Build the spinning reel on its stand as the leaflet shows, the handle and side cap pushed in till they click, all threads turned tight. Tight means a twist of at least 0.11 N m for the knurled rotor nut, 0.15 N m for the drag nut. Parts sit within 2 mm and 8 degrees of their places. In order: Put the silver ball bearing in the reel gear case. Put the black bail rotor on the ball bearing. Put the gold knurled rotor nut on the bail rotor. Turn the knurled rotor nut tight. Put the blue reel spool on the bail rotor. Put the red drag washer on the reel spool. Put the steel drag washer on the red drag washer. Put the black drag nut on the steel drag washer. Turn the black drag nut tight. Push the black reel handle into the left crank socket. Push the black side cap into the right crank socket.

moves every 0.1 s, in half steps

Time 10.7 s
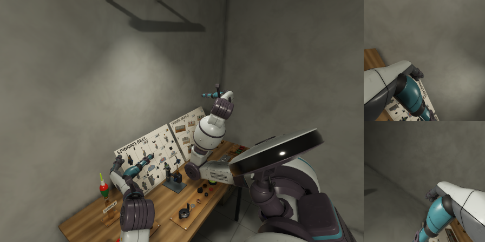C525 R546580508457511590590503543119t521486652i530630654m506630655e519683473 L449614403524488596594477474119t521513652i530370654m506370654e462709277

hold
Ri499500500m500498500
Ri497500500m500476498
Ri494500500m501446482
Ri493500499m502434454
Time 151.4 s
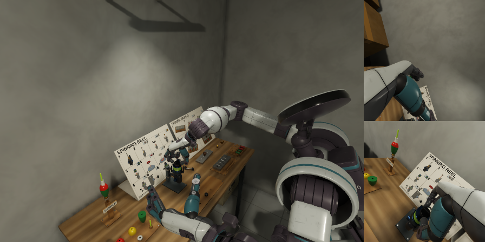C525 R489663460499600498405500533021t524529633i525586635m509555589e592620541 L491605354486488598597476511119t521514652i530370654m506370654e565714293

R500470500m500499505e503480499
R500470500e503480499
R500478500m500500502
R498488499
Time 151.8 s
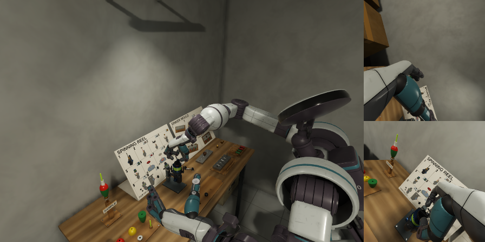C525 R489658460499600498405500533020t524530633i525586635m509554592e592616540 L491605354486488598597476511119t521514652i530370654m506370654e565714293

hold
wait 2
Rt505502501i500505502m500500501
Rt532519503i499522510m499499518
Rt554542494i501553507m497536555
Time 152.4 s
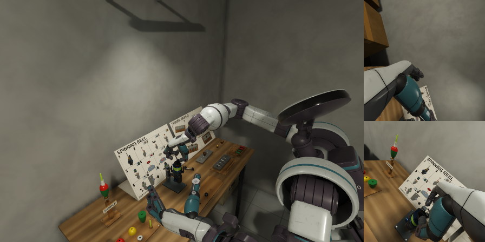C525 R489658460499600498405500533020t535534636i525594640m509553598e592616540 L491605354486488598597476511119t521514652i530370654m506370654e565714293

Rt554563476i508574488m497601552
Rt526571461i512563475m499624514
Rt494559462i511534478m501590481
Rt483536476i506512489
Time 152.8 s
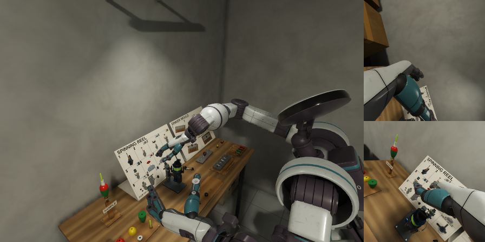C525 R489658460499600498405500533041t587613601i535673623m506675639e592616540 L491605354486488598597476511119t521514652i530370654m506370654e565714293

Rt490514489i502501499m500507494
Rt496497506i502491510m500477514
Rt492485518i503482517m500408518
Rt483477523i503468523m501374472
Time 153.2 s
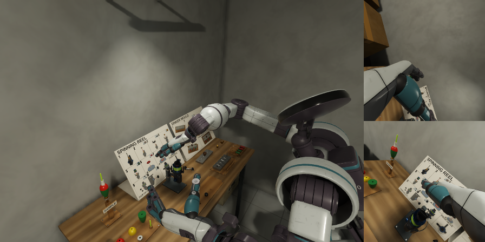C525 R489658460499600498405500533015t573621600i539666631m506645652e592616540 L491605354486488598597476511119t521514652i530370654m506370654e565714293

Rt473476517i502475516m501404430
Rt479485508m501462434
Rt487493502i500491505
Rt495496502i499494503m500500492
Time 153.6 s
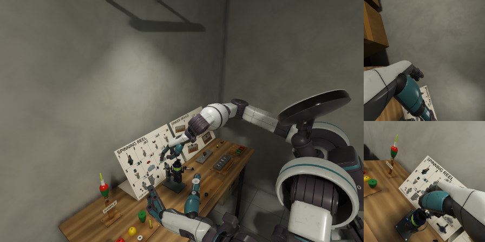C525 R489658460499600498405500533000t546599617i541641647m507550583e592616540 L491605354486488598597476511119t521514652i530370654m506370654e565714293

Rt499497501
R506496502498498499500t500498500
R517492504500496496500
R532482509502488489500
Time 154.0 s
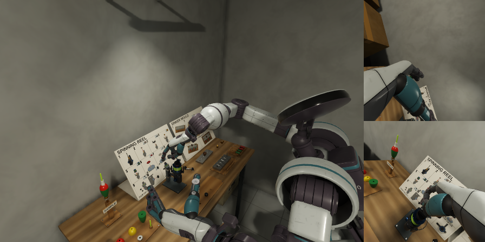C525 R491657461501600498405501531000t544596617i540636649m507549581e593616541 L491605354486488598596476511119t521514652i530370654m506370654e565714293

R551470513502480482500
R557464518502476478500
R556470517502478478500
R540482511501482484500
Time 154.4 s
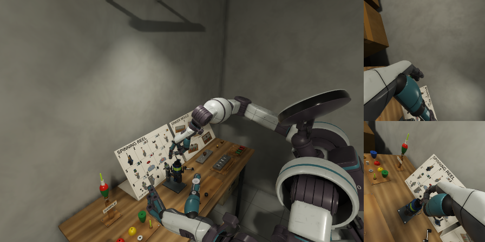C525 R502651464513599501402513517000t544596617i540636649m507549580e597612544 L491605354486488598597476511119t521514652i530370654m506370654e565714293

R523500505499490490500e512492508
R508508503e505496503
Re502498501
R500504500501500498500
